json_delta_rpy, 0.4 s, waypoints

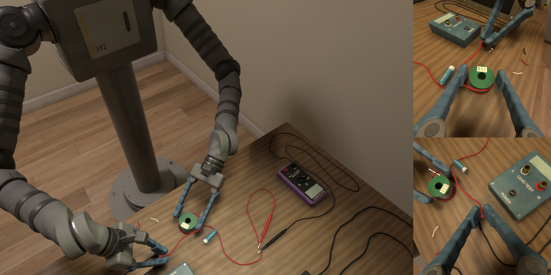R 652 -234 33, 31 50 -81, 85 -53 0, 7. L 615 -113 36, 29 -80 -53, -94 -34 -1, 61. Camera 924 -290 798, -51 42 -75, 64 77 -1

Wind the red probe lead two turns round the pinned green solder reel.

{"right": {"position": {"x": 0.2, "y": 0.1, "z": 0.2}, "grip": 0.00}, "left": {"position": {"x": 0.6, "y": -2.4, "z": 6.5}}}
